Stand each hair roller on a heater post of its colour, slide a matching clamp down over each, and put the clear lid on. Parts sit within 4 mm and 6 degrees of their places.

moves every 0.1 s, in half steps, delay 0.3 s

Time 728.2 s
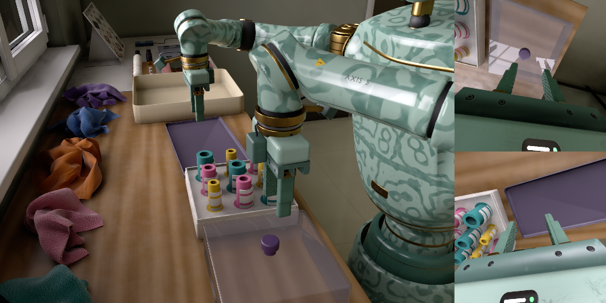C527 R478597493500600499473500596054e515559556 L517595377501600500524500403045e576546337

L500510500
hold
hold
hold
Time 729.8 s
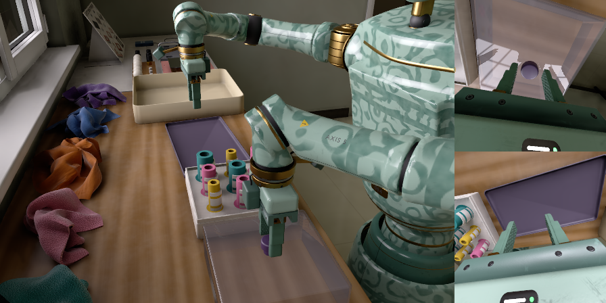C527 R476595504500600500473500596054e519558561 L517615380500600500520500402045e575557336

hold
L500498500500500500479
hold
hold
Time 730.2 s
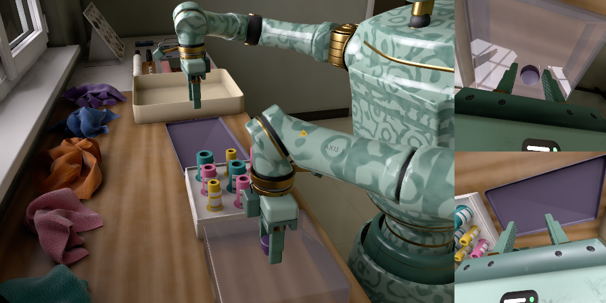C527 R476595504500600500473500596054e519558561 L517616380500600500520500402045e575558336

hold
L500494500
L502470501
R502498501500502500500 L502440501500500500490
L502412501
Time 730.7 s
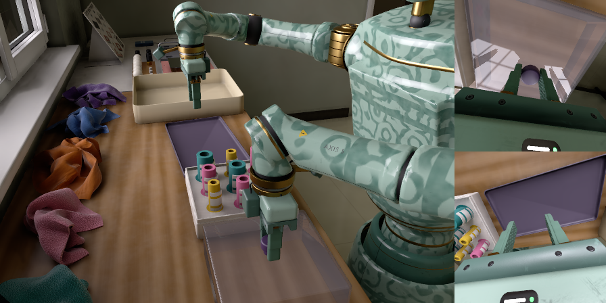C527 R476595504500600500473500596054e519558561 L517616380500600500520500402031e575558336

R502498501500500500500 L501398503
L499398511
L497406525
L490432551
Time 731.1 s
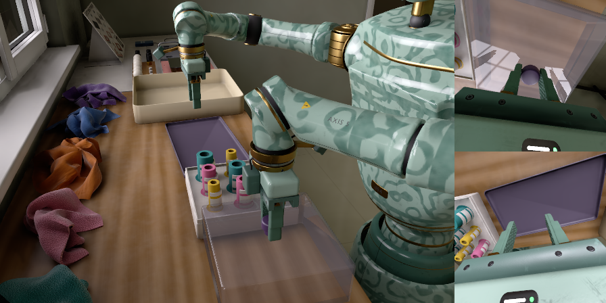C527 R476595504500600500474500597054e519558561 L517600380500600500520500402031e575548337

L484458577
R499500502 L482482596
L481494602
L481498602e447496565
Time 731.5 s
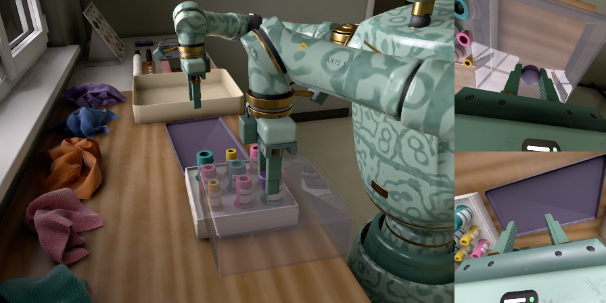C527 R476595504500600500474500597054e519558561 L515586390501600500521499402031e570537345

L481498602502498501500
L481498602
L481498602
L481498602
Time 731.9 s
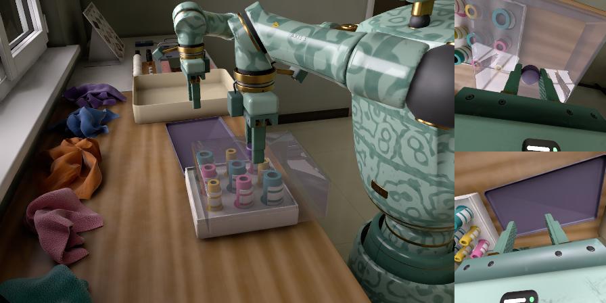C527 R476595504500600500474500596054e518558561 L510585412501600500521500402031e559535359

L482498600
L482498585
L488498565
L494498535
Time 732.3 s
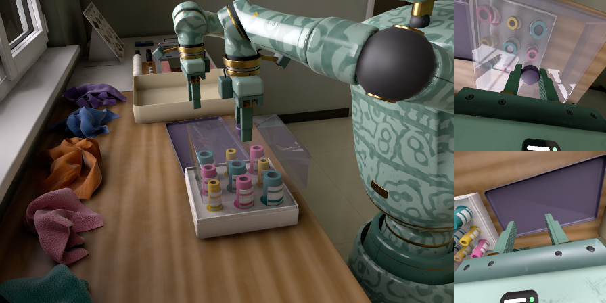C527 R476595504500600500474500596054e518558561 L506585433501600500522500402031e552533377

hold
R503498499
hold
L502500501
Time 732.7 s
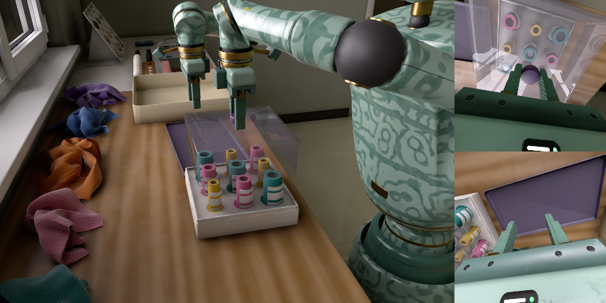C527 R476595504500600500474500596054e518558561 L504585442500600500521500402031e549533386

L500514500
L497530501499502497500
L497550501
L500562500
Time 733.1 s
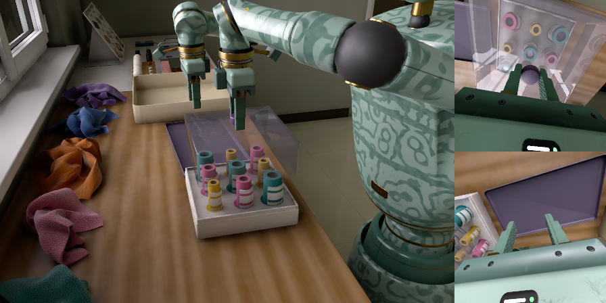C527 R476595504500600500474500596054e519558561 L504586442500600500521500402031e549534385

L501556498
L501538498
L502518501
hold
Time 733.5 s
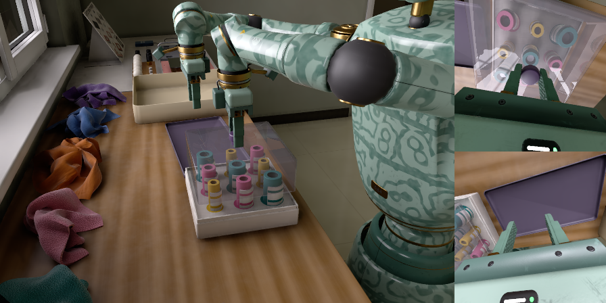C527 R476595504500600500474500596054e519558561 L503598442501600500521500402031e547541385

hold
hold
L502498501501502503500
hold
L503502499
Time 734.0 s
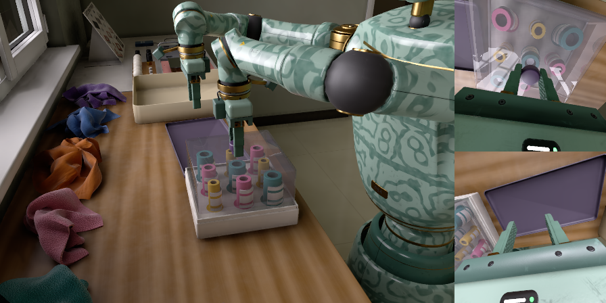C527 R476595504500600500474500597054e519558561 L504601442501600500521500402031e547543385

L503506499
L502510501
L500510500
L502510501
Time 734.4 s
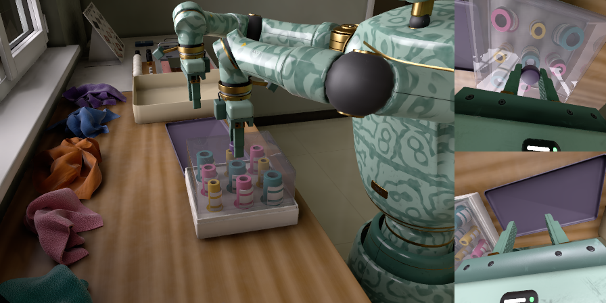C527 R476595504500600500474500596054e519558561 L504602442500600500520500402031e547543384

L503510499
hold
hold
hold
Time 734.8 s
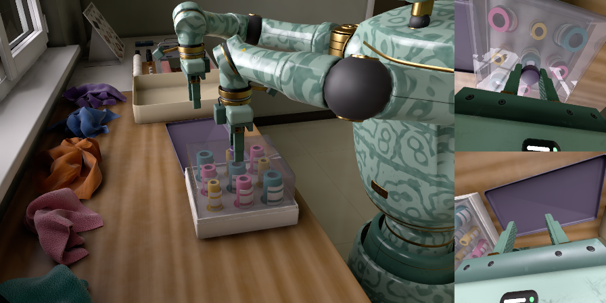C527 R476595504500600500474500596054e519558561 L504605442500600500520500402031e546545384

L502500501500500500517
hold
hold
L500498500
L500484500
